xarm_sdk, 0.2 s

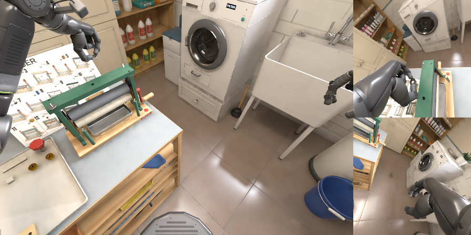R 336 -398 1162, 0 0 -100, 94 34 0, 33, tips 15 23 125, 24 70 126, 6 71 126, -10 40 66, -21 39 60. L 556 272 1160, -1 1 -100, -98 18 1, 7, tips 18 -31 107, 18 -62 108, 6 -45 65, -10 -42 58, -22 -42 52. Base. Head 0 50. Camera 72 -1 1439, 64 0 -77, 0 -100 0
right.set_servo_cartesian([336.1, -397.9, 1161.6, -179.9, -0.1, 110.1])
right.set_gripper_position(290)
right.move_thumb(15.1, 22.9, 124.7)
right.move_index(24.1, 70.4, 125.6)
right.move_middle(6.3, 70.8, 125.7)
right.move_ring(-10.1, 40.3, 66.2)
right.move_little(-21.2, 39.0, 59.6)
left.set_servo_cartesian([556.5, 271.9, 1160.0, 179.3, 0.7, -100.2])
left.set_gripper_position(65)
left.move_thumb(17.7, -30.8, 106.8)
left.move_index(18.3, -61.6, 108.2)
left.move_middle(6.5, -44.6, 64.8)
left.move_ring(-10.4, -41.5, 57.7)
left.move_little(-21.9, -41.7, 52.2)
base.move(0.0, 0.0, 0.0)
head.move(0.0, 50.0)

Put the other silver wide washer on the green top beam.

right.set_servo_cartesian([335.9, -397.7, 1161.7, -180.0, 0.0, 110.1])
right.set_gripper_position(293)
right.move_thumb(15.2, 22.9, 124.7)
right.move_ring(-10.2, 40.3, 65.9)
right.move_little(-21.4, 39.4, 59.1)
left.set_servo_cartesian([605.4, 240.4, 1136.1, 179.7, 1.1, -95.3])
left.set_gripper_position(0)
left.move_thumb(17.3, -33.6, 104.8)
left.move_index(19.1, -56.6, 105.9)
left.move_middle(6.5, -44.7, 64.8)
left.move_ring(-10.6, -41.7, 57.6)
left.move_little(-21.6, -41.7, 52.1)
base.move(0.0, 0.1, 0.0)
